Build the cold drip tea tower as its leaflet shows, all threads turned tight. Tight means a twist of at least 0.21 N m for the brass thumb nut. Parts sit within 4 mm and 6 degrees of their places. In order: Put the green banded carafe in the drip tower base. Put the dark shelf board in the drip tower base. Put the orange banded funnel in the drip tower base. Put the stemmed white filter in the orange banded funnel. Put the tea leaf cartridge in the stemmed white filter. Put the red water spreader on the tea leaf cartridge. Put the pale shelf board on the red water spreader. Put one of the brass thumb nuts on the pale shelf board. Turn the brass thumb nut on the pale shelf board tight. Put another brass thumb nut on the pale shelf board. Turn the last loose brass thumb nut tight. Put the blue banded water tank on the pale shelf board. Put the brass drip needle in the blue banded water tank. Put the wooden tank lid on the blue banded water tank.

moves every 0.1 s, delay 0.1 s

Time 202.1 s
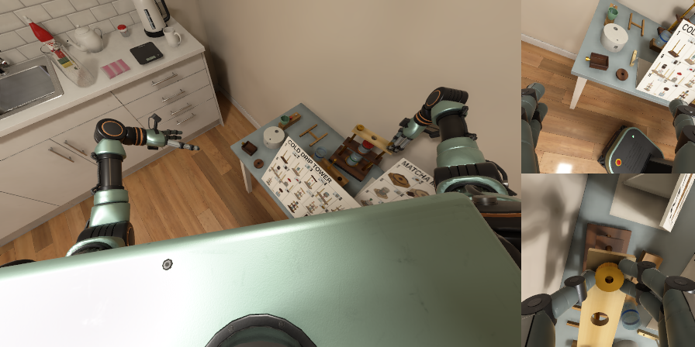C564 R640655359500600500450500413022t500480646i512519647m488518647e611590285 L422643356565567537569469435126t500575645i512426647m488426647e402614257

R499498498500545500500
R499498498501556500500
R500498498500558500500
R500498498500560500500
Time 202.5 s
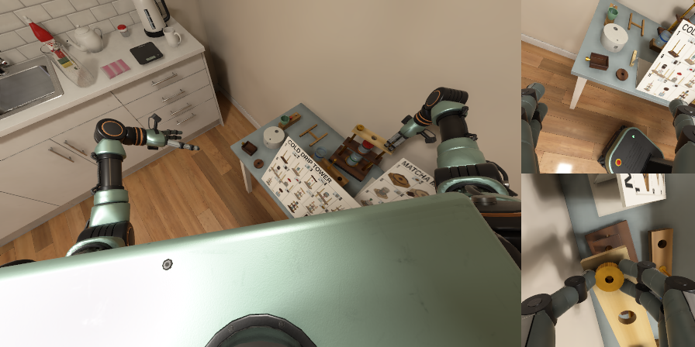C564 R640655359500600500409500458022t500480646i512519647m488518647e611590285 L422643356565567537569469435126t500575645i512426647m488426647e402614257

R499498498500560500500i500495498m500493498
R499498498500560500500t500509497i500494498
R499499498500559500500m500492498
R499498498500560500500
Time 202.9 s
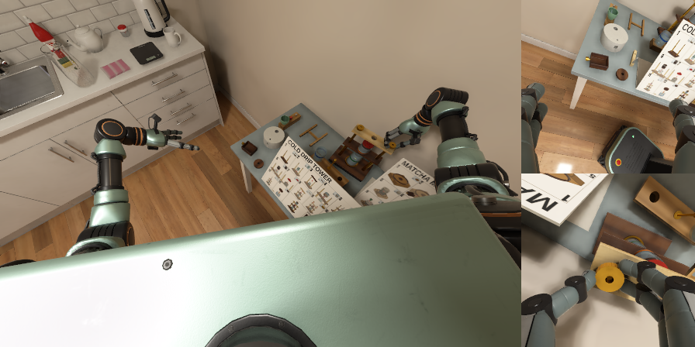C564 R640655359500600500408500539022t500480646i512519647m488518647e611590285 L422643356565567537569469435126t500575645i512426647m488426647e402614257

R499498498500560499500t500508497i500495499m500493498
R500499498500558500500t500509497
R500499498500560500500t500507497m500494498
R500498498500559500500
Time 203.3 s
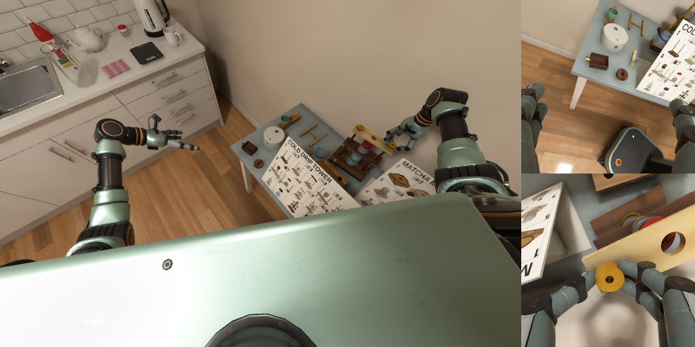C564 R640656359500600500478500597022t500480646i512519647m488518647e611590285 L422643356565567537569469435126t500575645i512426647m488426647e402614257

R499498499500560499500
R500499498500559500500t500508497m500493498
R500499498501559500500m500494498
R499498498500560500500
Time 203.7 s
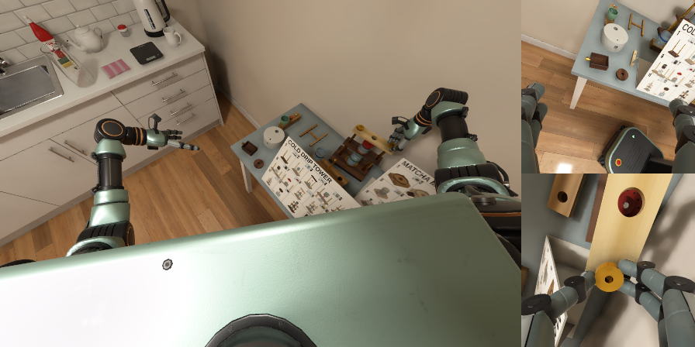C564 R640656359500600500550500587022t500480645i512519647m488518647e611590284 L422643356565567537569469435126t500575645i512426647m488426647e402614257

R499498498500559500500t500509497m500494498
R499499498500559500500t500510497i500494498m500493498
R500498498500559500500
R499498498500559500500
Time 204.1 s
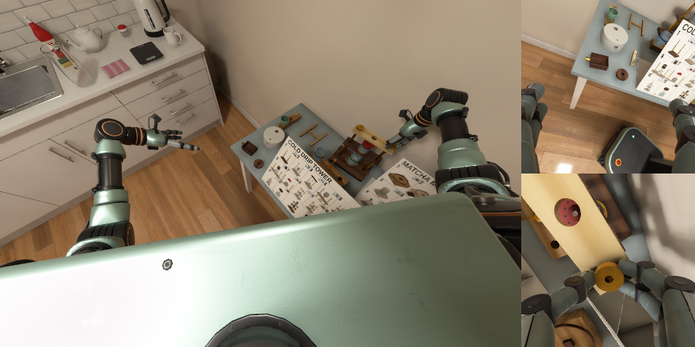C564 R639656359500600500598500521021t500480646i512519647m488518647e611590284 L422643356565567537569469435126t500575645i512426647m488426647e402614257

R499499498500559500500
R499499498500559500500t500511496
R500498498500559500500
R500498498500559500500
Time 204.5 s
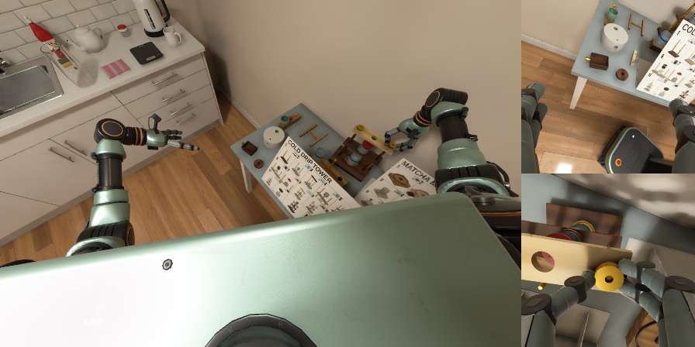C564 R639656359500600500581500441021t500480646i512518647m488518647e611590284 L422643355565567537569469435126t500575645i512426647m488426647e402614257

R499499498500559500500
R499499498500560500500
R500498498500556500500t500508498i500496499m500495499
R500498498500536500500t500503499i500499499m500498499
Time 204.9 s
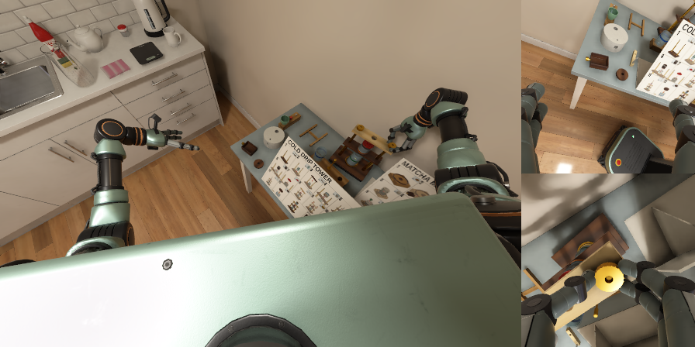C564 R639656359500600500511500401021t500480646i512518647m488518647e611590284 L422643355565567537569469435126t500575645i512426647m488426647e402614257

Rt500499500i500501500m500501500
Rt500498500i500502500m500502500
R499499498500500500500t500497500i500504500m500503500
Rt500496500i500505500m500504500
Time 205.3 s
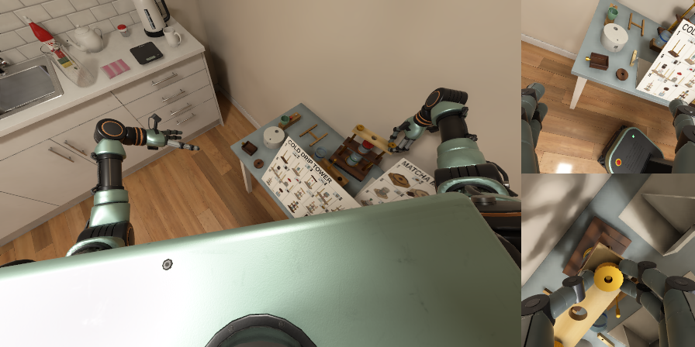C564 R640656359500600500489500401026t500477646i512520647m488520647e611590285 L422643356565567537569469435126t500575645i512426647m488426647e402614257

R499499499t500496500i500505500m500505500
Rt500498500i500503500
hold
hold
hold
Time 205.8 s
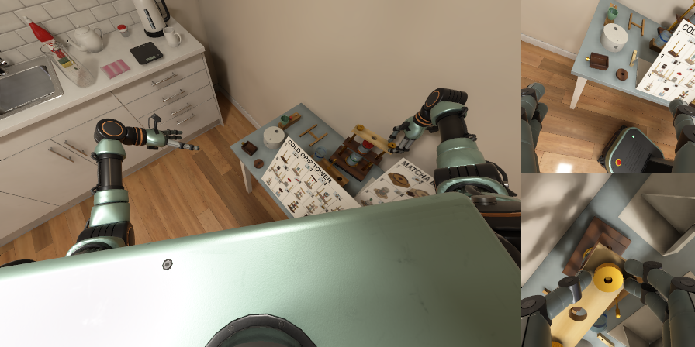C564 R640656359500600500489500401034t500474646i512525647m488525647e611590285 L422643356565567537569469435126t500575645i512426647m488426647e402614257

hold
R499498498500477500500
R499498498500454500500
R499498498500442500500
R499499498500440500500
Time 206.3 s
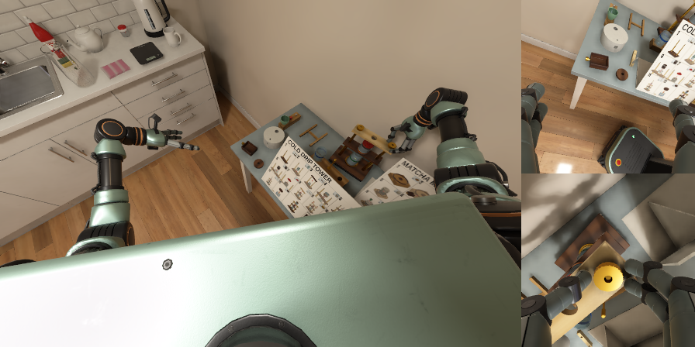C564 R639656359500600500520500402034t500474646i512525647m488525647e611590285 L422643356565567537569469435126t500575645i512426647m488426647e402614257

R499499498500441500500
R499499498500441500500
R499498498501441500500
R500498498501441500500
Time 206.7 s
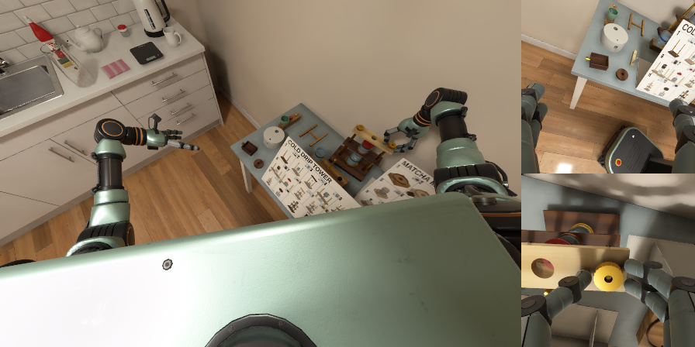C564 R639656359500600500591500458034t500474646i512525647m488525647e611590284 L422643356565567537569469435126t500575645i512426647m488426647e402614257

R500498498500440500500
R500499498500441500500
R499499498500441500500
R500499498500441500500
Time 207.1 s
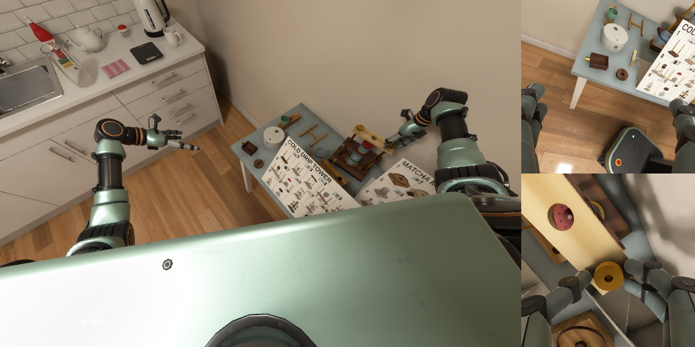C564 R640656359500600500591500541034t500474646i512525647m488525647e611590284 L422643356565567537569469435126t500575645i512426647m488426647e402614257

R500498498500441500500
R500498498500441500500
R500498499500440500500
R500499499500442500500
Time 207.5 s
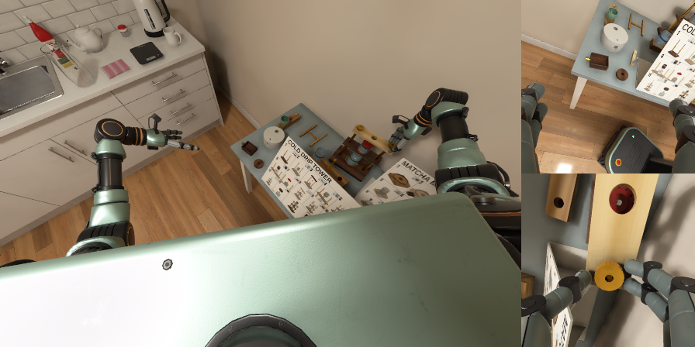C564 R640656359500600500540500592034t500474646i512525647m488525647e611590284 L422643356565567537569469435126t500575645i512426647m488426647e402614257

R499499499500441500500
R499499499500441500500
R499498499500440500500
R500498499500441500500
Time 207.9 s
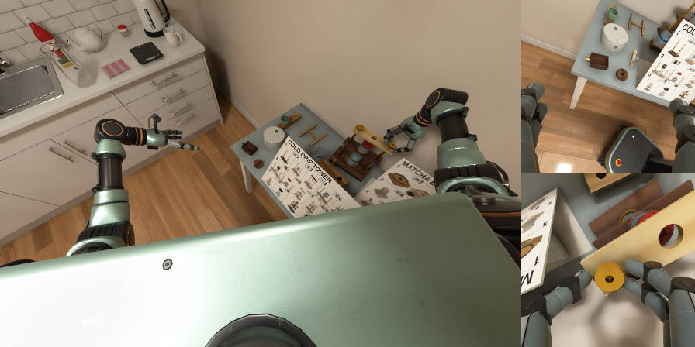C564 R640656359500600500459500591034t500474646i512525647m488525647e611590285 L422643356565567537569469435126t500575645i512426647m488426647e402614257

R500498499501440500500
R499499499500441500500
R499499499500440500500
R499499499500441500500
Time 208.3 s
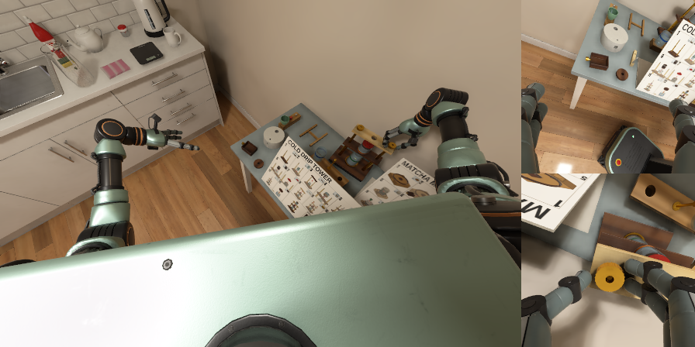C564 R640656359500600500402500521034t500474646i512525647m488525647e611590285 L422643356565567537569469435126t500575645i512426647m488426647e402614257

R499498499500440500500
R498498499500441500500t500506500i500496500m500495500
R498498499500441500500i500495500m500494500
R498499499501445500500t500506500i500495500m500494500
